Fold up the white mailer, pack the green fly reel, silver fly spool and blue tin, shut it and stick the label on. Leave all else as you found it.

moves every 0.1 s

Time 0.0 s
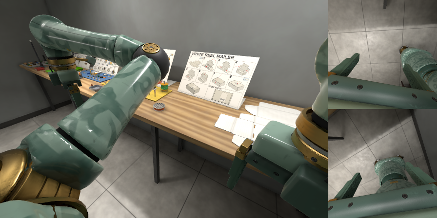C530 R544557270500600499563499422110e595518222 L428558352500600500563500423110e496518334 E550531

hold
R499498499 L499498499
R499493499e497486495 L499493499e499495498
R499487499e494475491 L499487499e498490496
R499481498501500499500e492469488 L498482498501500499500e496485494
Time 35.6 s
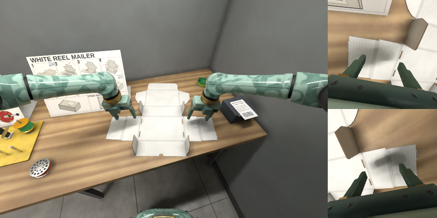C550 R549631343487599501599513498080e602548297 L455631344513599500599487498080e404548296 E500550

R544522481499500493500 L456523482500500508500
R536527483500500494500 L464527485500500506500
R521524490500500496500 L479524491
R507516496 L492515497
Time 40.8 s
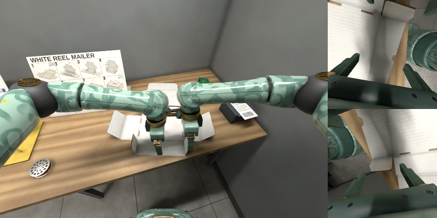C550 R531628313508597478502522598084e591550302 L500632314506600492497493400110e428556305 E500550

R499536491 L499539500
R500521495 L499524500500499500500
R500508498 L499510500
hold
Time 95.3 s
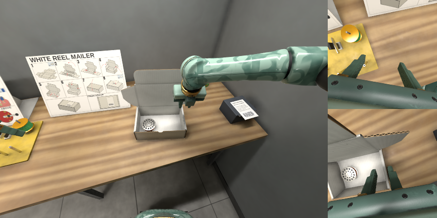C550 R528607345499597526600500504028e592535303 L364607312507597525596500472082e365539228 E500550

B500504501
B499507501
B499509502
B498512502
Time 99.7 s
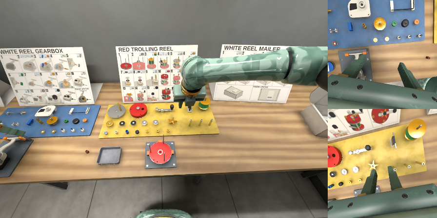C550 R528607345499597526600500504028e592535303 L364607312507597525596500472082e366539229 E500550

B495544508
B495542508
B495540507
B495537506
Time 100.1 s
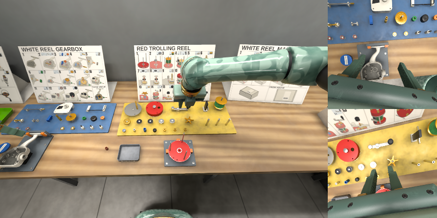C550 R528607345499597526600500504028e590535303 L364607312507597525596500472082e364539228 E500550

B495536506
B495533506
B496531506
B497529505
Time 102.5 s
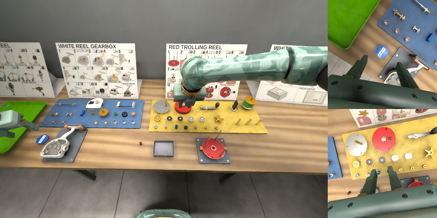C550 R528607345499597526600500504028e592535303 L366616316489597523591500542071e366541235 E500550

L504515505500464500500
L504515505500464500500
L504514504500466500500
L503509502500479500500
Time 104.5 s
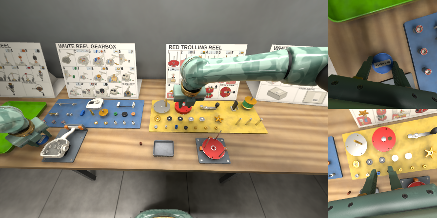C550 R528607345499597526600500504028e592535303 L364640320478597513552500585047e369548252 E500550

L500499500500500500490
L500500499500500500490
L500499499500500500490
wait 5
R513497491500498500500 L500478500
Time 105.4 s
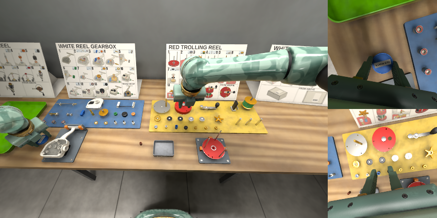C550 R528607345499597526600500504028e592535303 L364640320478597513552500585047e369548252 E500550

R525495482500496500500 L500457500
R532493478500495500500 L501445499
R530494479500495500500 L501446499
R519496487 L500447500
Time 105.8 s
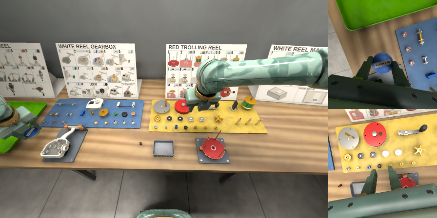C550 R537605338498597526600500510028e604534297 L364623320478597514552500585047e367543245 E500550

L499451499
L499468499
hold
hold
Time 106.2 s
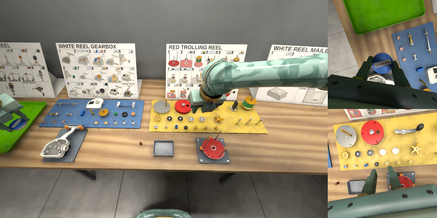C550 R541605336497597526599500511028e606533295 L364607320478597513552500585047e366541242 E500550

hold
hold
B500497501
B499491503
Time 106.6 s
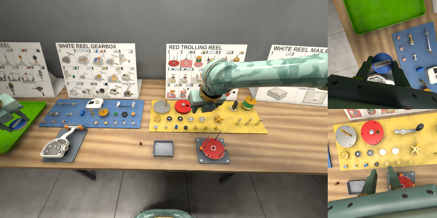C550 R541605336498597526599500511028e607533295 L364607320478597513552500585047e367541242 E500550

B498484505
B497477506
B497470508
B496464510
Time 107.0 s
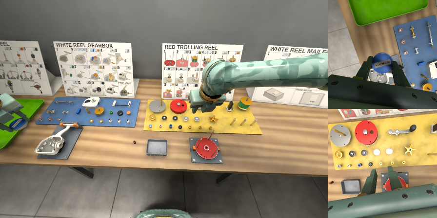C550 R541605336498597526599500511028e605533295 L364607320478597513552500585047e365541243 E500550

B495459512
B495453513
B495448514
B494444516
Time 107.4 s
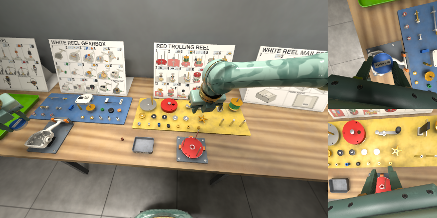C550 R541605336498597526599500511028e604533295 L364607320478597513552500585047e364541243 E500550

B494442517
B494439517
B493437518
B493435518
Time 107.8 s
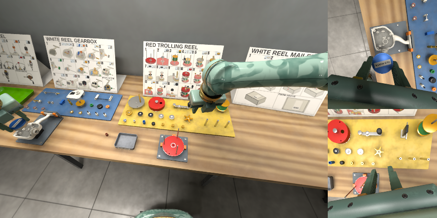C550 R541605335497597526599500511028e604533295 L364607320478597513552500585047e363541244 E500550

B493434519
B494435518
B494436518
B494438518
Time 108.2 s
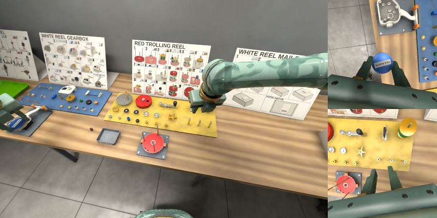C550 R541605336497597526599500511028e604533295 L364607320478597513552500585047e363541243 E500550

B493440517
B494443516
B494447515
B495451514
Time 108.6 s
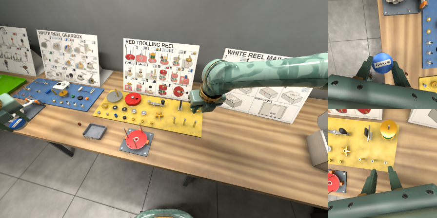C550 R540605336497597526599500511028e606533295 L363607320478597513552500585047e366541242 E500550

B495456512
B496461511
B496467509
B497474508
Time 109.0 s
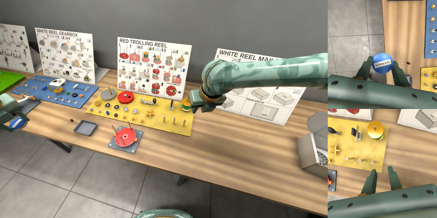C550 R540605336497597526599500511028e605533295 L363607320478597513552500585047e365541243 E500550

B498481506
L499500500 B499487504
hold
B499496501
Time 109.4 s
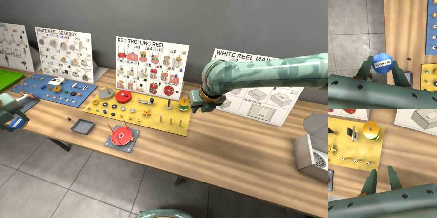C550 R540605336497597526599500511028e606533295 L363607320478597513552500585047e366541242 E500550

B497494502
B495488503
B493483505
B491477507
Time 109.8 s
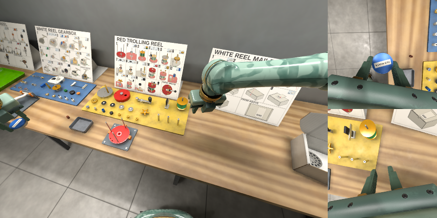C550 R541605336498597526599500511028e606533295 L364607320478597513552500585047e367541242 E500550

B489471509
B488466510
B486462511
B484459512
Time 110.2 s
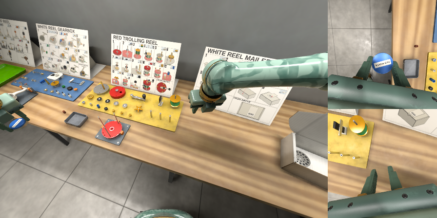C550 R541605335497597526599500511028e605533296 L364607320478597513552500585047e364541244 E500550

B483455514
B482452515
B481448516
B480446516
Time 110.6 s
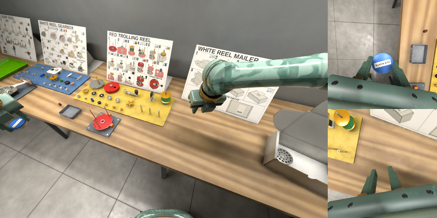C550 R541605335498597526599500511028e607533295 L364607320478597513552500585047e367541242 E500550

B479444517
B478443517
B479443517
B479443517
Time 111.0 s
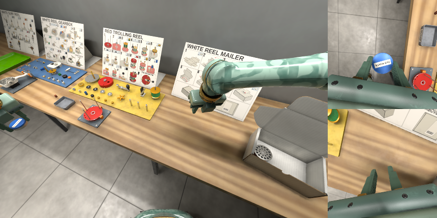C550 R541605336497597526599500511028e606533295 L364607320478597513552500585047e367541242 E500550

B479443517
B479444517
B480446517
B480449516
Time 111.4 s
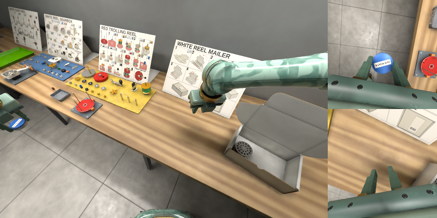C550 R540605336497597526599500511028e604533296 L364607320478597513552500585047e364541244 E500550

B481451515
B483454513
B484458512
B486462511
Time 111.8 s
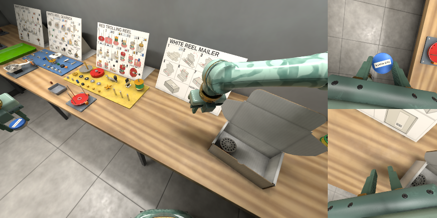C550 R540605336497597526599500511028e606533295 L363607320478597513552500585047e366541242 E500550

B487466511
B489471509
B491476507
B493482505
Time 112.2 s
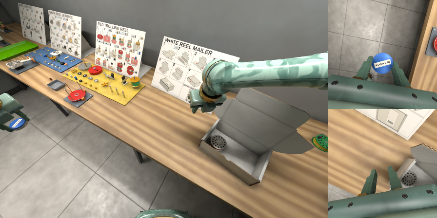C550 R540605336497597526599500511028e605533296 L364607320478597513552500585047e365541243 E500550

B495487504
B497493502
hold
hold
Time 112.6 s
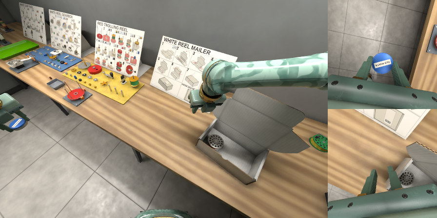C550 R541605336497597526599500511028e606533295 L364607320478597513552500585047e366541242 E500550

hold
hold
hold
R505474496500502500540
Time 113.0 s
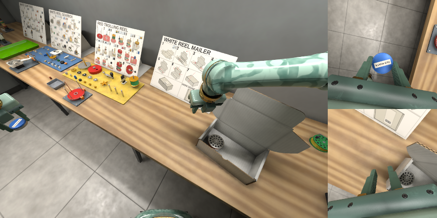C550 R541604335498597525599500511028e606533295 L364607320478597513552500585047e366541242 E500550

R509448493500505500540
R511434491500506500540
R514436491500506500530
R523441491500508499500
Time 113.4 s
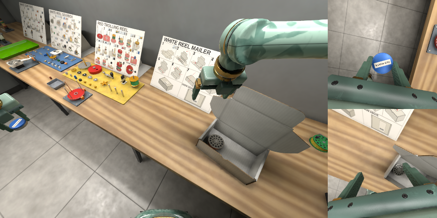C550 R546579332499596526600500503098e611519289 L364607320478597513552500585047e367541242 E500550

R535447491500511499500
R548460491500513499500
R558473492499515500500
R565483493499516500500
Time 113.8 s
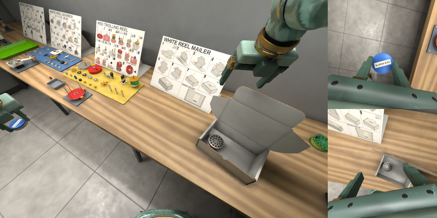C550 R563565329503597526599500486098e622512276 L364607320478597513552500585047e367541242 E500550

R566488493500516499500
R567492492500516499500
R567495492500515499500
R568499491500515499500
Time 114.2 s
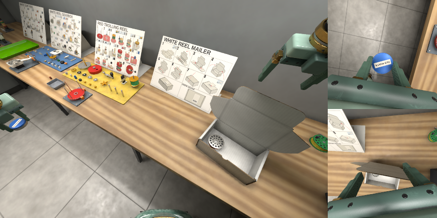C550 R593561325509597524593501463098e634518260 L364607320478597513552500585047e366541242 E500550

R567502491500514499500
R567504491500514499500
R567506491499514499500
R566507490499514499500
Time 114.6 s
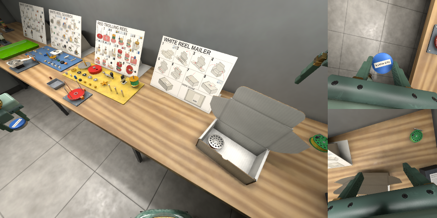C550 R621563322514597522584500445098e640527247 L364607320478597513552500585047e366541242 E500550

R567507490500514499500
R566508490500514499500
R565511490500513499500
R561520491500512499500
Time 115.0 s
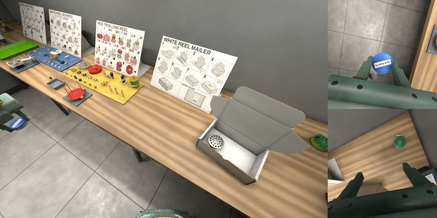C550 R647568318517597519572500431098e642534239 L364607320478597513552500585047e366541242 E500550

R557531492500512499500
R547543493500510499500
R539552493500509499500
R532557494500507499500
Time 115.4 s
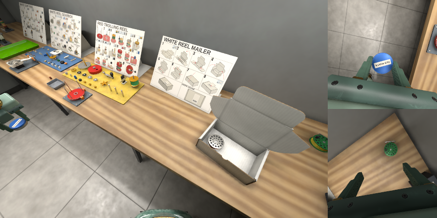C550 R664583315520597516562500422098e643538236 L364607320478597513552500585047e366541242 E500550

R528559495501506500500
R526560495501506500500
R526560495500506499500
R526560496500506499500
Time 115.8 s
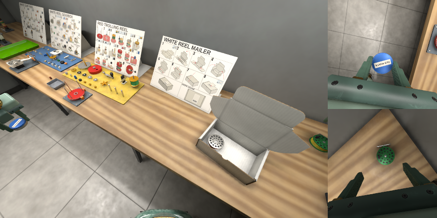C550 R677611313521597513554500416098e642540239 L364607320478597513552500585047e366541242 E500550

R525556496501505500500
R516536497501503500500
hold
hold
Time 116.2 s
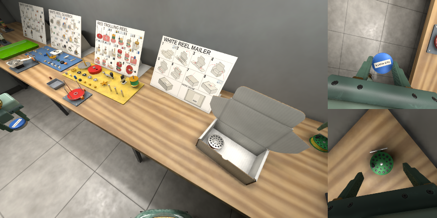C550 R682623312522597513551500414098e641541246 L364607320478597513552500585047e366541242 E500550

R500499499
R501504500
R503521503
R505538505
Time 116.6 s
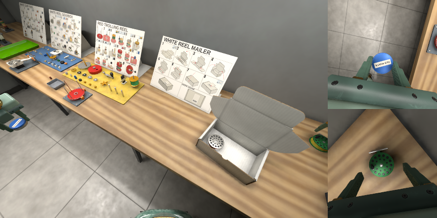C550 R683629313522597513551500414098e641542248 L364607320478597513552500585047e366541243 E500550

R506542505
R506534504
R503519502
hold
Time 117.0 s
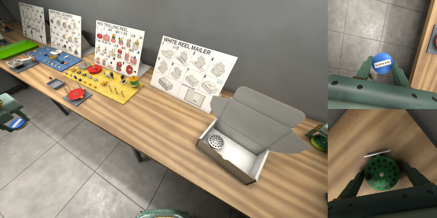C550 R685641315522597513551500414098e637549258 L364607320478597513552500585047e366541242 E500550

hold
hold
R501500500500500500460
R500500500500500500460
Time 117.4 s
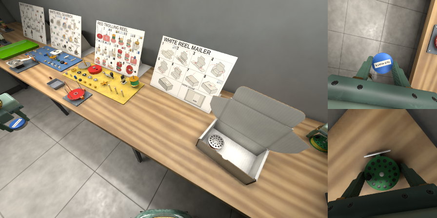C550 R685641315522597513551500414076e637549258 L364607320478597513552500585047e366541242 E500550

R500500500500500500460
R500500499500500500490
R500499499500500500490
R500499499500500500490
hold
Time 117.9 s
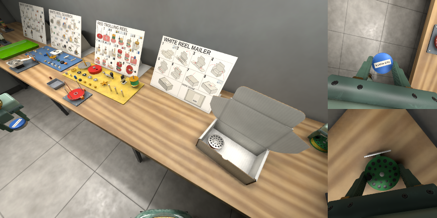C550 R685641315522597513551500414075e637549258 L364607320478597513552500585047e366541242 E500550

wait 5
R500499500
R500498500
hold
hold
hold
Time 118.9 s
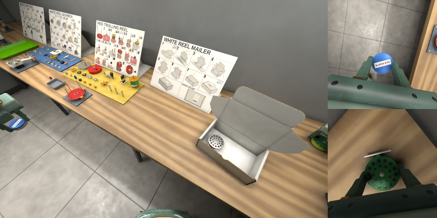C550 R685640315522597513551500414075e637549258 L364607320478597513552500585047e366541242 E500550

R500473500 L511499502500511500500
R499446501500499500500 L521499504500522500500
R494432500500496500500 L526499504500526500500
R487433501500493500500 L526499504500526500500
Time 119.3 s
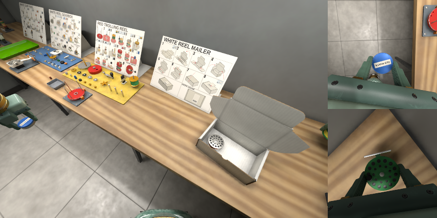C550 R683620315522597514554500416075e640542249 L372607322483597519575501567047e366541242 E500550

R481435502500490500500 L527499506500527500500
R477437503500488500500 L527499506500527500500
R474438503500487500500 L527499505501527499500
R473437503499487500500 L527499504501527499500
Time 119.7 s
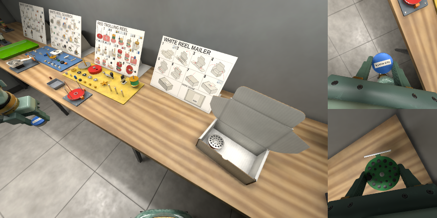C550 R673594316519597518568501426075e642539238 L383607324492597524595500533047e366541243 E500550

R473438503499486500500 L526499504500526500500
R471440503500486500500 L527499504500526500500
R465445504500483500500 L527499504500526500500
R457450504500480500500 L527499504500527500500
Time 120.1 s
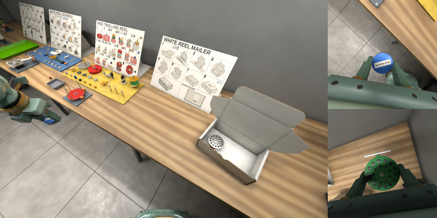C550 R662573317515596521580500441075e642537236 L393607325500597526600500499047e367542245 E500550

R447461505499477500500 L526499504500527500500
R440473506499474500500 L527499503500526500500
R435485506499472501500 L527499503500526499500
R432492506500471501500 L527499503500526499500
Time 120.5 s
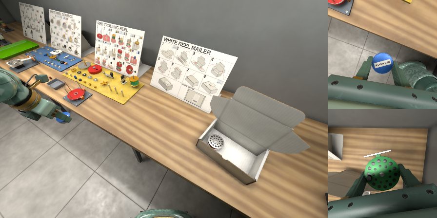C550 R635561320506597525597499477075e642534240 L406606327511597523590500457047e368543250 E500550

R431496505500471501500 L527499503501527500500e504499514
R431497505500471501500 L527499503501527500500
R431497505499471501500e494487521 L526498503500527500500e502500509
R430498505499471501500e492485526 L526500502500526500500e507503519
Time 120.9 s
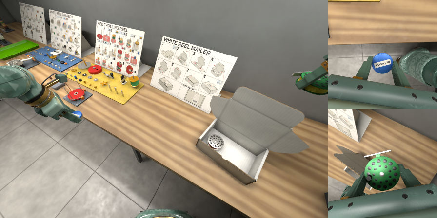C550 R607560323496597525598500518075e640531247 L417607329519597518567500426047e370544256 E500550

R431497505500471501500e490486529 L526499503500526500500
R431498504500471501500e487488533 L526499503500527500500
R431497504500471501500e483485536 L526498503500527500500
R431497503500471501500 L524499502500524500500
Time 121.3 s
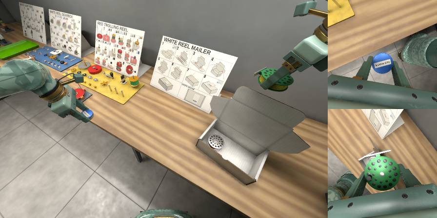C550 R579559325486597521583500556075e635525260 L428606330524597509534500406047e374544265 E500550

R431500503500471501500 L516499501501515500500
R432505503500471501500
R434512502500472501500 L500499499500501500500
R437521502500474501500
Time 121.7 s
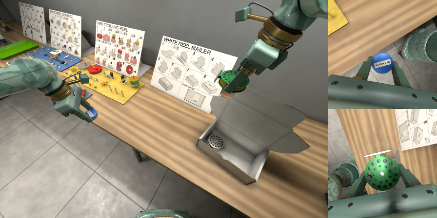C550 R555561326480597515558500581075e624522278 L431606330525597507525500403047e376544268 E500550

R442533502500477501500
R448541501500480501500
R453546500500482501500
R456549500500483501500
